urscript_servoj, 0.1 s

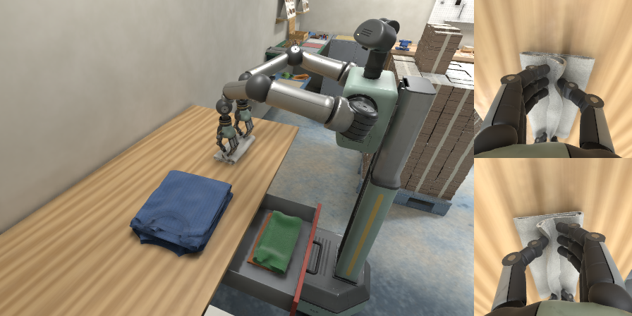R joints 105 8 -124 71 -67 28 -25, 601 -81 907, -9 0 -100, -100 3 9, 13, tips 0 -17 145, 23 14 146, 0 14 146, -23 14 147. L joints 105 12 -124 73 -68 27 -33, 604 122 905, -10 1 -100, 99 -4 -10, 13, tips 0 16 145, 23 -14 147, 0 -14 146, -23 -14 147. Torso joints 725. Base. Camera 128 1176 1635, 31 -77 -55, -92 -39 3
servoj([1.8295, 0.1350, -2.1604, 1.2368, -1.1684, 0.4968, -0.4438]) # right
rq_move(229) # right
set_thumb([0.000, -0.017, 0.145]) # right
set_index([0.023, 0.014, 0.146]) # right
set_middle([0.000, 0.014, 0.146]) # right
set_ring([-0.023, 0.014, 0.147]) # right
servoj([1.8310, 0.2179, -2.1677, 1.2663, -1.1795, 0.4759, -0.5679]) # left
rq_move(230) # left
set_thumb([0.000, 0.016, 0.145]) # left
set_index([0.023, -0.014, 0.147]) # left
set_middle([0.000, -0.014, 0.146]) # left
set_ring([-0.023, -0.014, 0.147]) # left
set_torso([0.725])
set_base([0.000, 0.000, 0.0000])

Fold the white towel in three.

servoj([1.8387, 0.1612, -2.1428, 1.2966, -1.1553, 0.4382, -0.4077]) # right
rq_move(223) # right
set_thumb([0.000, -0.018, 0.145]) # right
set_index([0.023, 0.017, 0.146]) # right
set_middle([0.000, 0.016, 0.146]) # right
set_ring([-0.023, 0.016, 0.147]) # right
servoj([1.8408, 0.2529, -2.1498, 1.3342, -1.1606, 0.4142, -0.5299]) # left
rq_move(221) # left
set_thumb([0.000, 0.018, 0.145]) # left
set_index([0.023, -0.017, 0.146]) # left
set_middle([0.000, -0.018, 0.146]) # left
set_ring([-0.023, -0.017, 0.147]) # left
